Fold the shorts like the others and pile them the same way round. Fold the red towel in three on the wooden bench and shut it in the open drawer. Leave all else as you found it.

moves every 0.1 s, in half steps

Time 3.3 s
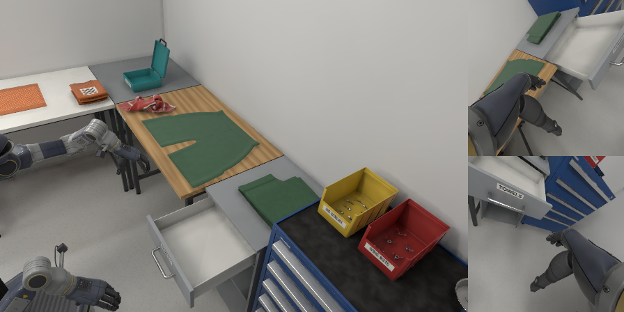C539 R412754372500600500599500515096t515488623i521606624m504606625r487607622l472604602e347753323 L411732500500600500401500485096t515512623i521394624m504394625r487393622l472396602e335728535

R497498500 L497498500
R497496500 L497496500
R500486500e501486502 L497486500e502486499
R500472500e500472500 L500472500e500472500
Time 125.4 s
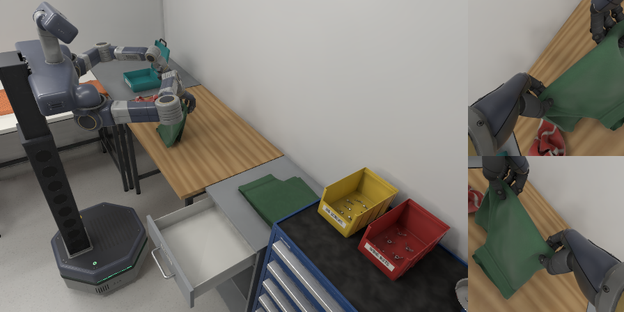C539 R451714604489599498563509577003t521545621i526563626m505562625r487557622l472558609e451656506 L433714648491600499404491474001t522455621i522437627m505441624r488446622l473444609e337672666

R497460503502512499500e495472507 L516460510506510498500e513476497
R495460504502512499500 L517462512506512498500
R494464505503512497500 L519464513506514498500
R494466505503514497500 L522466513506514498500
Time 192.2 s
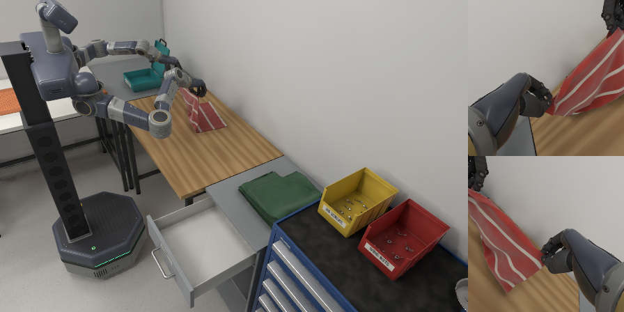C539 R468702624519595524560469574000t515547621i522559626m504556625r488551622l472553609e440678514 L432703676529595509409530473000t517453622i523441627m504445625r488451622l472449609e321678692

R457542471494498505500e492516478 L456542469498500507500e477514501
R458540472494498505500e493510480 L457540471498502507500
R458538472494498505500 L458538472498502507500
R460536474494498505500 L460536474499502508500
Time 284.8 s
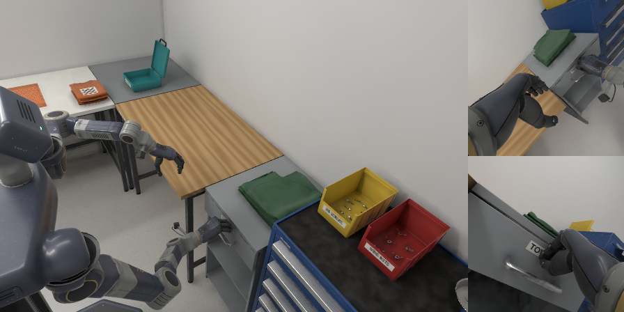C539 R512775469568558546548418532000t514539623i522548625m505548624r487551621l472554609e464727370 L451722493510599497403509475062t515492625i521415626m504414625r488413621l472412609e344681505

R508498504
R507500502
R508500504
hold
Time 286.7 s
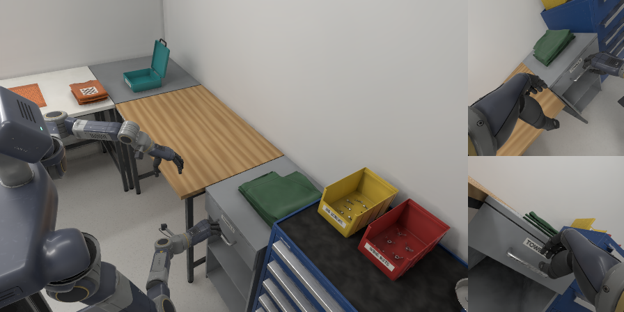C539 R499770458558570541556428541018t514530624i522564626m504562625r487562621l472563609e464732352 L450722492510599497403509475079t515500625i521406626m504406625r488405621l473406608e343681505

R474464454492496512500t500491500i499509499m500510500r500510500l500509500e491506440 L495498494r500498500
R477458451492496512500t500497500i499502499m500503499r500504500l501505500 L496498495t500503500i500497500m500497500r500497500l500496498
R483454449489496512500t500491500i499509500m500510500r500510500l501511500 L496500495
R486452449489498512500t501496500i500503500m500504500r500504500l500505500 L495500494t500503500i500497500m500496500r500497500l500497499
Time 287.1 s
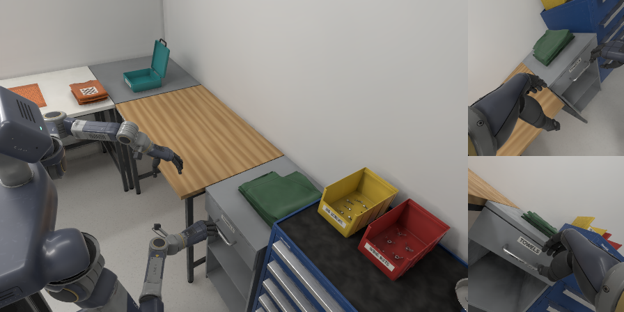C539 R494761447550578538561437548033t514523624i521571626m504570625r487571621l473573610e462733338 L449722491510599497403509476086t515504625i521403626m504403625r487402622l472402606e342681504

R489454452490498513500t501491500i500509500m500510500r500509500l500510500 L495498494m500497500
R490458454490496513500t501497501i500503500m500503500r500503500l500504500e522478461 L496498495t500503500i500497500m500496500r500497500l500498499
R491462458490496513500t500492501i500508500m500509500r500509500l500508500 L496498495m500498500
R492464460489496512500t500497500i500503500m500503500r500503500l500503500 Lt500503500i500497500m500497500r500496500l500497498
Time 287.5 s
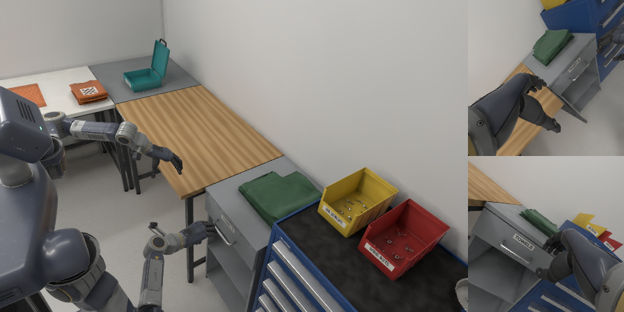C539 R492753439543584534565445553045t515517625i521577626m504576625r487577621l472579610e465729329 L448722491510599497403509475093t515507625i521399626m504399625r487399622l473401605e342681504

R493466464489496512500t500491500i500509500m500509500r500509500l500509500 L495498497
R495466465490498513500t500498500i500502500m500502500r500502500l500502499 L495498497t501503499i500497499m500497500r500496500l499496498
R494466468490498513500t500491500i500509500m500509500r500509500l500507499 L496498495r500498500
R496466470490496513500t500497500i500503500m500503500r500503500l500502499 Lt500503499i500497499m500497500r500497500l499495497
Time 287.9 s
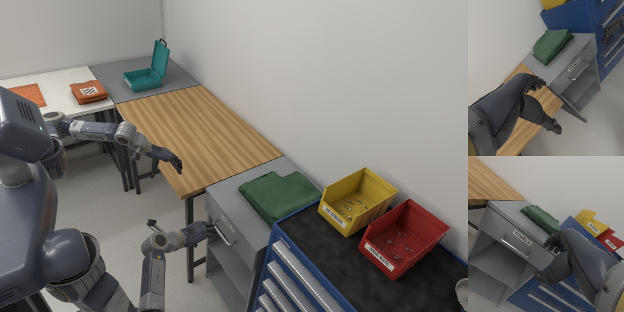C539 R490746432534590528568456558058t515510625i521584626m504583625r487584622l472586610e469724324 L448722490510599497403509475096t515510624i522396625m504396626r487395622l472398604e341681504

R498468470490496513500t500489500i500511500m500511500r500511500l501507498 L496500495
R498472473489498512500t500484500i500516500m500516500r500513500l500513495 Lm500498500l500498499
R499482483494498508500t500482498i500515499m500519500r500516500l500513495 Lt500501500
Ri500509498m500512500l500510496 L499498498
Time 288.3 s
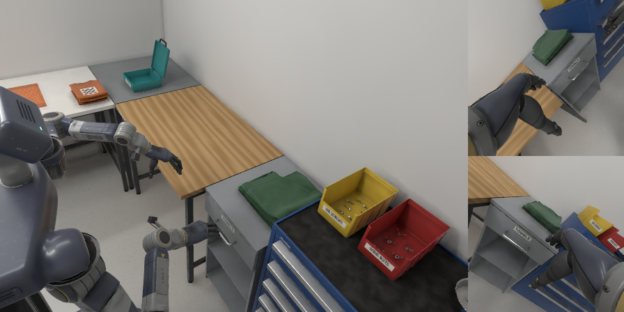C539 R490741426525594523570466563096t515491624i521601626m504604626r487602622l472601604e472720322 L447722490510599497403509475096t515512623i522394624m504394626r487393622l472396603e341681504

R499498498500500500500i500504499r500507500l500505497
hold
hold
hold
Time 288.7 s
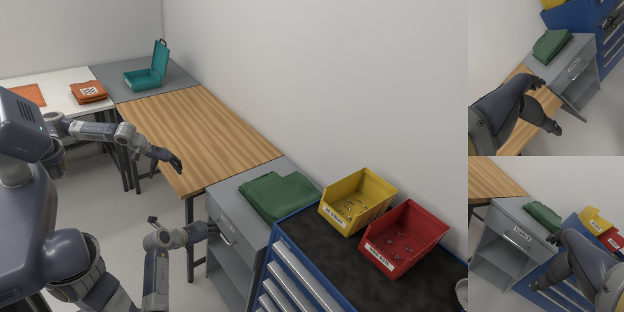C539 R490741426525594523570466563096t515488623i522604625m504606626r487607622l473602604e473720322 L447722490510599497403509475096t515512623i522394624m504394626r487393622l472396602e341681504

hold
hold
hold
hold
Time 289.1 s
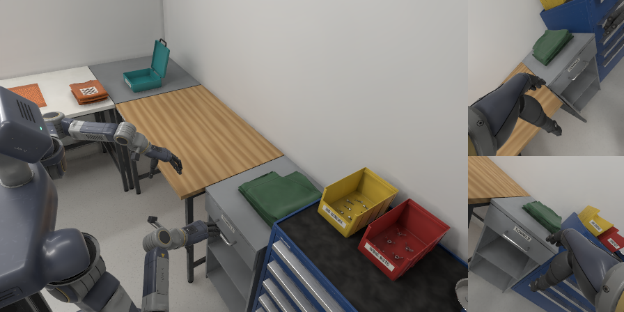C539 R489741426525594523570466563096t515488623i522604625m504606626r487607622l473602604e472720322 L447722490510599497403509475096t515512623i522394624m504394626r487393622l472396602e341681504

hold
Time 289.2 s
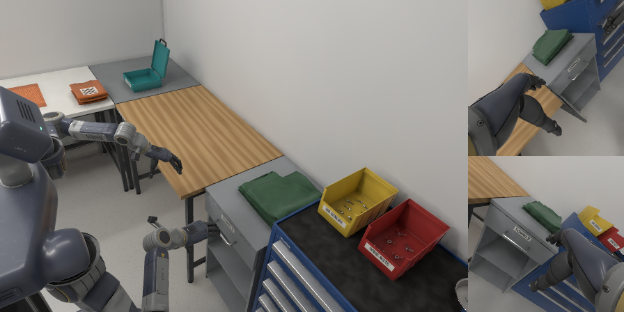C539 R489741426525594523570466563096t515488623i522604625m504606626r487607622l473602604e472720322 L447722490510599497403509475096t515512623i522394624m504394626r487393622l472396602e341681504

hold
hold
hold
hold
hold
hold
hold
hold
hold
hold
hold
hold
Rl499502499
done
